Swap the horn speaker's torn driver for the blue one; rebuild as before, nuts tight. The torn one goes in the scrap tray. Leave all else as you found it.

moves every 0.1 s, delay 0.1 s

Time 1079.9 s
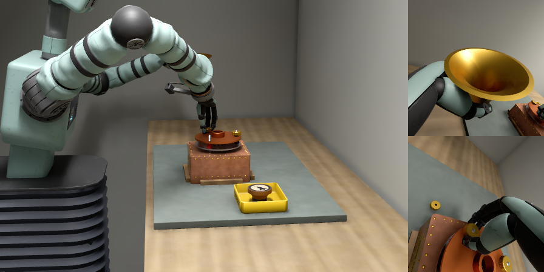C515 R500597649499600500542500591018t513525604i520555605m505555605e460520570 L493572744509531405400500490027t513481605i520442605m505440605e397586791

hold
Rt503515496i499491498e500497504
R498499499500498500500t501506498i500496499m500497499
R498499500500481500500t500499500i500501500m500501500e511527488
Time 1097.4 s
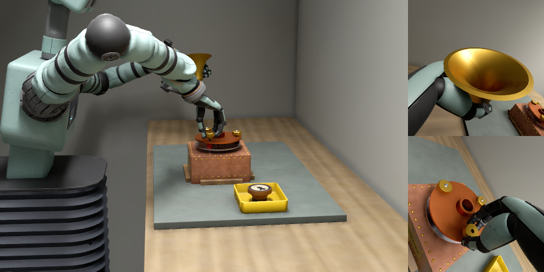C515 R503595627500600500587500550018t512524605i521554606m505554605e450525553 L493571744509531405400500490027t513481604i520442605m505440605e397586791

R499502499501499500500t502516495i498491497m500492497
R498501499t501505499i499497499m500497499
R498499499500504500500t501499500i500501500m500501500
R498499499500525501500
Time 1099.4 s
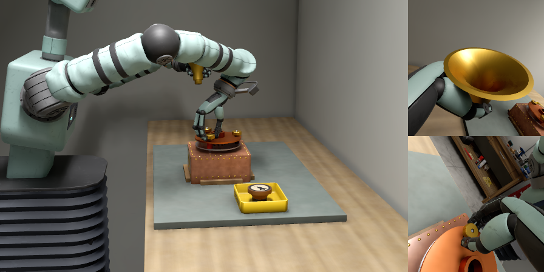C515 R503596627500600501403500475021t513522605i521556606m506555605e473534587 L493571744509531405400500490027t513481604i520442605m505440605e397586791

R499499498500556500500t501505499i499497499
R499499498501556500500t501511497i499494498m500496498
R498499498501557500500t502518495i498491498m499492498
R498499498501557500500t503522493i498489497m499490497
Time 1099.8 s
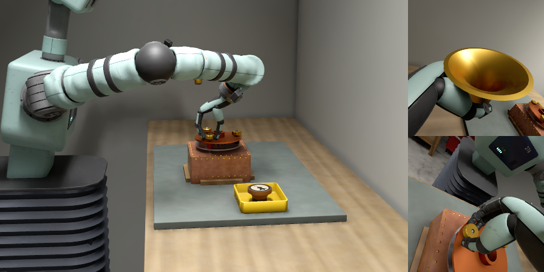C515 R503596627500600500419500558019t512523604i520555605m506555605e470542568 L493571744509531405400500490027t513481604i520442605m505440605e397586791

R498499498500557500500
R498499498500557499500t504520493m500491496e471496463 Le502499500
R498499498501557499500t504516495i499491498m500493497
R497499499501555499500t504513496i499493498m500494498
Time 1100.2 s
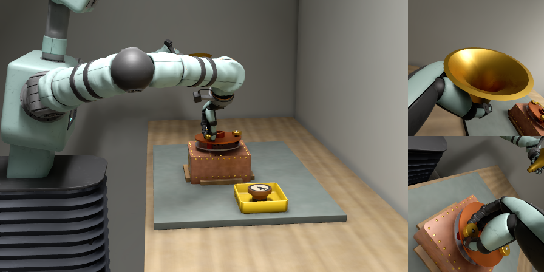C515 R503596627499600499492501600018t511524604i521555606m505555605e458541552 L493571744509531405400501490027t513481604i520442605m505440605e397585791

R497498499501551499500t504511497i499494498m500495498
R497498500501533499500t504509498m500495498
R497498500501512499500
Rt504511497i498493498m500494498
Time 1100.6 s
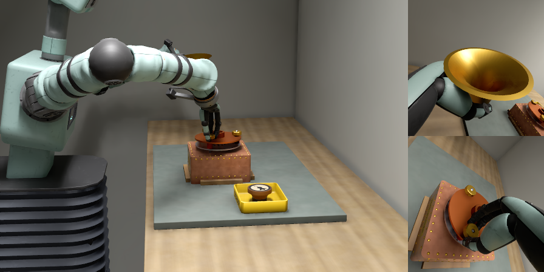C515 R503596626499600501542500591019t511524604i521555605m505555605e451536547 L493572744509531405400500490027t513481604i520442605m505440605e397585791

Rt505514496i498492498m500493497
Rt504512497i499493498m500494498
R498498500500500499500t501505499i500497499m500497499
R498498500500499499500t499500500i501500500m500501500
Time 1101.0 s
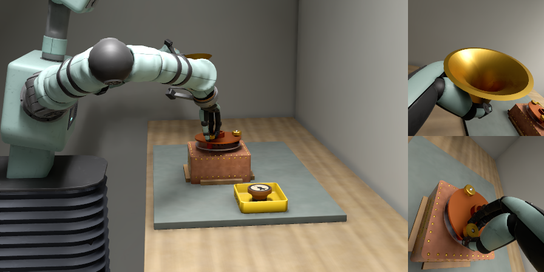C515 R503596626499600501543499590020t512523604i521556605m505555605e451536547 L493571744509531405400500490027t513481604i520442605m505440605e397585791

R498499500499482499500t500499500i500501500
R498499499499461500500t500498500i500502500m500502500
R499499500500451500500t500497500i500502500m500502500
R500499500500447500500t500495500i500504500m500504500
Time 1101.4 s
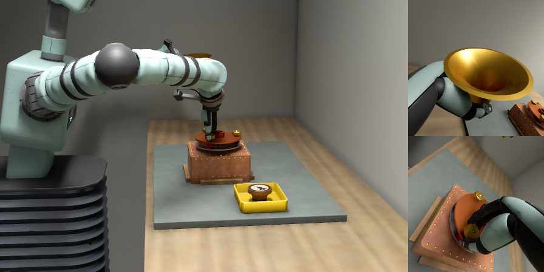C515 R502596626499600500496500600024t511521605i521558605m505558605e457541551 L493571744509531405400500490027t513481604i520442605m505440605e397585791

R500498500500446499500m500504500
R499498500501447499500t501497500i499502500m500502500e528501537
R498499500500447499500t501499500
R498499500499446499500
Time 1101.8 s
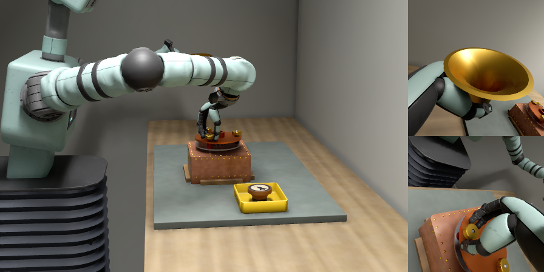C515 R503596627500600501425499566031t512518605i520561606m505561605e468542566 L493571744509531405400500490027t513481604i520442605m505440605e397585791

R499499500499447499500
R500499499499447499500
R499499499499447499500
R499498499499447498500
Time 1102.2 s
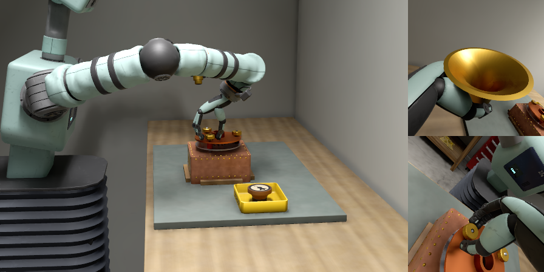C515 R503596627499600502400499491031t512518605i520561606m505561605e474537584 L493572744509531405400500490027t513481604i520442605m505440605e397585791

R499498498498446498500
R499498497498446498500
R499499497499446498500
R499499498499446499500
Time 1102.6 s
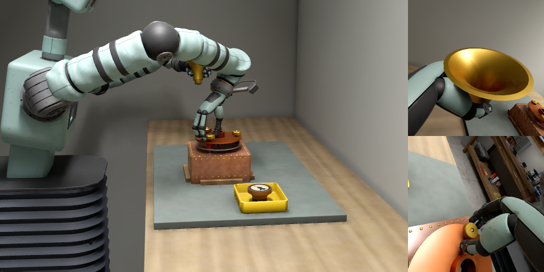C515 R502596627500600501438501421031t512518605i520561606m505561605e472528594 L493572744509531405400500490027t513481604i520442605m505440605e397585791

R499498498499447499500
R499498498500448499500
R499498499500447500500
R498498499500448500500
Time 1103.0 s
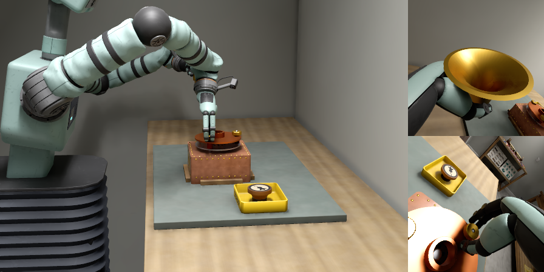C515 R503596627500600500516500401031t512518605i520561606m505561605e467520591 L493571744509531405400500490027t513481604i520442605m505440605e397585791

R498498498500448500500
R499499498501448500500
R499499499501448499500
R499498499501448499500
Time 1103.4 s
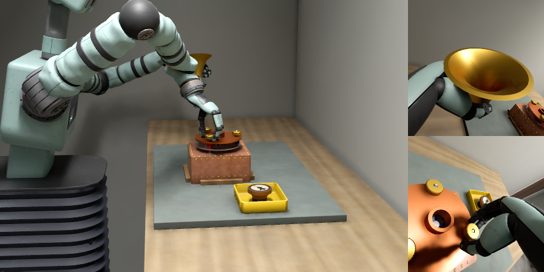C515 R502596627500600500583500444031t512518605i520561606m505561605e461517577 L493571744509531405400500490027t513481604i520442605m505440605e397585791

R499498498500449500500
R499499498500448500500
R499499498501448500500
R500499497501449500500t500502500i500498500m500499500
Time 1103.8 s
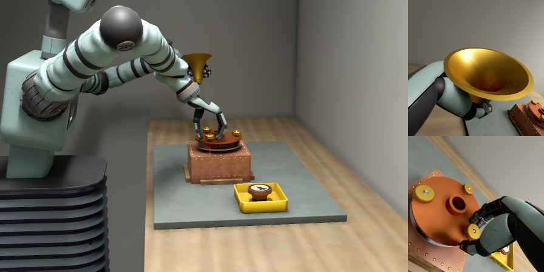C515 R502596627500600499598500521031t512518605i520561606m505561605e453523558 L493571744509531405400500490027t513481604i520442605m505440605e397585791

R501498498501465500500t500506500i500494500m500495500
R501498498501487500500
Rt500505500i500495500m501495500
R499499499501503501500t501503499i500498499m500499499
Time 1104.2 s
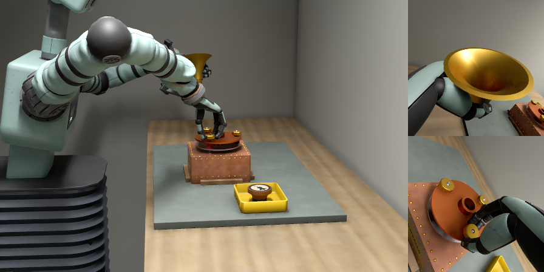C515 R502596627500600500586500550022t512522605i520556606m505557606e450526552 L493571744509531405400500490027t513481604i520442605m505440605e397585791

R498499499500519501500t501510497i499495498m500496498e506493511
R498500499500539500500t502518494i499492497m500492496
R499499500500552500500t502517494i498490497m500491496
R500498500500557500500t502517495i498489497m500490497e523482548
